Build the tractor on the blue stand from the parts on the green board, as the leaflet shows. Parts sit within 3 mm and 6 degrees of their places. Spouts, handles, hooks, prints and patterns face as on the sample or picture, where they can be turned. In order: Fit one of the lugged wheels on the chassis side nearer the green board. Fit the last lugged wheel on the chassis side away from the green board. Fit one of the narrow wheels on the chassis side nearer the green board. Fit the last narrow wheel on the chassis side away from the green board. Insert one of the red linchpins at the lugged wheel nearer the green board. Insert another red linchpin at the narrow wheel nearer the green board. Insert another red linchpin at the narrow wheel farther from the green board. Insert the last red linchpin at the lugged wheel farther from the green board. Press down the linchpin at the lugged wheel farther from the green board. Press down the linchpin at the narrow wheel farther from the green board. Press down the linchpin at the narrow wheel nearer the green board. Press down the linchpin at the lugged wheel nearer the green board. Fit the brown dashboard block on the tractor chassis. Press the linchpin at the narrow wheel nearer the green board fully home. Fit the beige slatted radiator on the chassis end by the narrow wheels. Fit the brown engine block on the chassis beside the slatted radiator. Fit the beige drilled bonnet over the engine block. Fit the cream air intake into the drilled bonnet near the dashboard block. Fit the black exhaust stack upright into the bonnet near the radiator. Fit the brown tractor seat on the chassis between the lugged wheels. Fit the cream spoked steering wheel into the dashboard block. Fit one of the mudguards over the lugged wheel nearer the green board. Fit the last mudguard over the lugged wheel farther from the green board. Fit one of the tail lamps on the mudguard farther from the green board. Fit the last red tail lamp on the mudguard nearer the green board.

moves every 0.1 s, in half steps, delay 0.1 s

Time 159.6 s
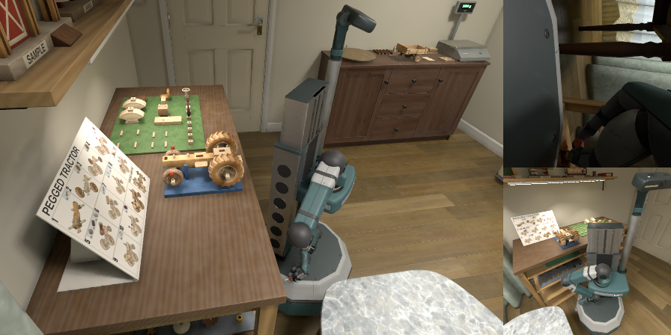C537 R561819467431570482522496402002t515534624i516558625m506544566e555721446

R500474500e500472500
R500468500e500468500
R500460500e500460500
R500454500e500456500
R500448500e499452497
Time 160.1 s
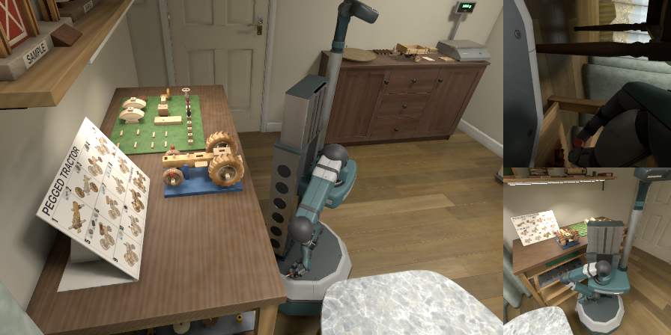C537 R561810467431570482522496402002t515534624i516558625m506544566e555714446

R500452500e499454497
R500456500e500456500
R500456500e500456500
R500456500e500458500
R500460500e500462500
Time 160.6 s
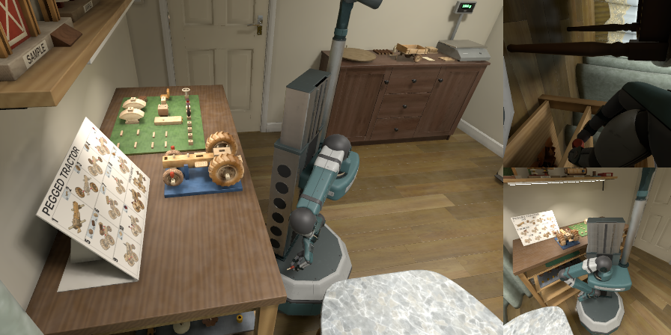C537 R561797467431570482522496402002t515534624i516558625m506544566e555701445

R500464500e502464501
R500460500e502460501
R500458500e500458500
R500458500e500458500
R500460500e500460500
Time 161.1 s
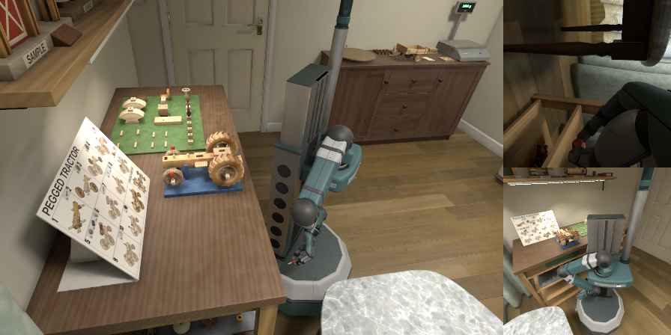C537 R561786467431570482522496402002t515534624i516558625m506544566e555691445

R500460500e500460500
R500460500e500460500
R500460500e500460500
R500460500e500460500
R500460500e500460500
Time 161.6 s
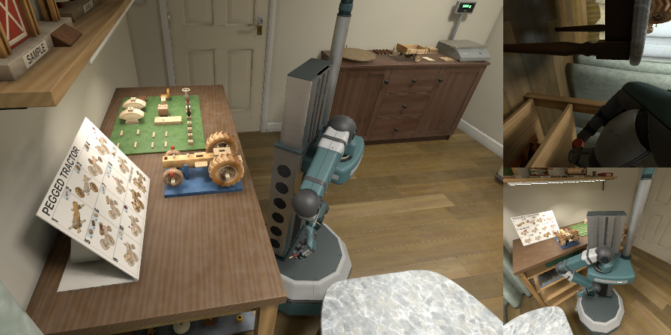C537 R561776467431570482522496402002t515534624i516558625m506544566e555680445

R500460500e500460500
R500460500e500460500
R500460500e500460500
R500460500e500460500
R500460500e500460500
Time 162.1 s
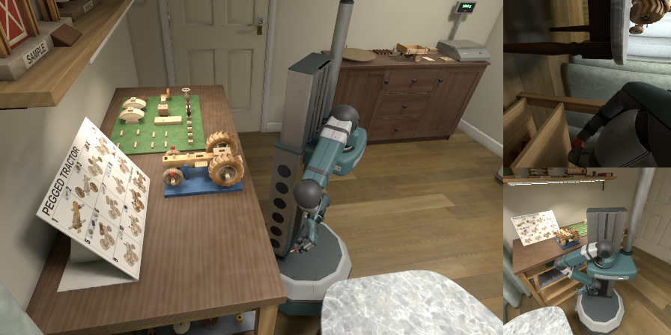C537 R561765467431570482522496402002t515534624i516558625m506544566e555669445

R500460500e500460500
R500462500e502462501
R500458500e500458500
R500456500e500456500
R500456500e500456500
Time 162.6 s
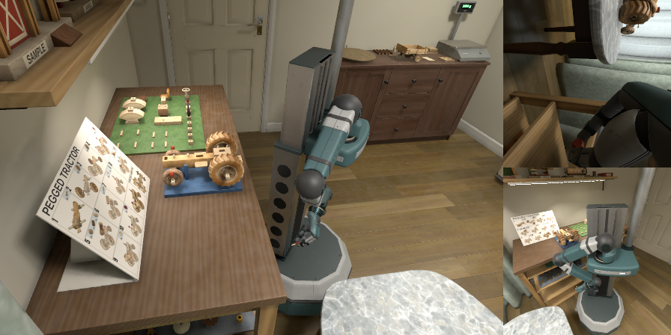C537 R561754467431570482522496402002t515534624i516558625m506544566e555659445

R500456500e500458500
R500460500e500460500
R500462500e502460501
R500456500e500458500
R500460500e500460500
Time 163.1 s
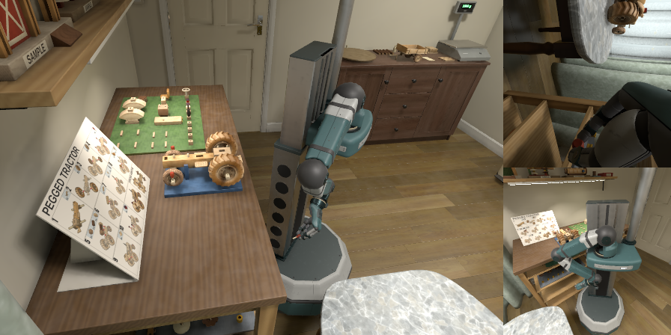C537 R561743467431570482522496402002t515534624i516558625m506544566e555648446

R500460500e500460500
R500458500e500458500
R500458500e500458500
R500460500e500460500
R500462500e500462500
